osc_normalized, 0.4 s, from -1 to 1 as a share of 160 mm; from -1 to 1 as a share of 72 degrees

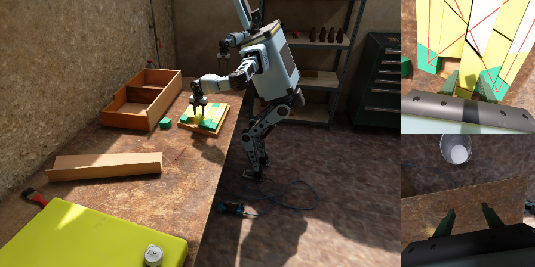R 450 -262 131, 0 0 -100, -98 -21 0, 61. L 329 517 100, 0 0 -100, -99 -13 0, 44. Base. Camera -366 1921 1007, 36 -74 -56, -91 -42 -3

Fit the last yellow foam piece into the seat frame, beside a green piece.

[0.000, 0.000, 0.000, 0.000, 0.000, 0.000, -0.12, 0.000, -0.027, -0.121, 0.000, 0.000, 0.025, 0.20, 0.000, 0.000, 0.000]
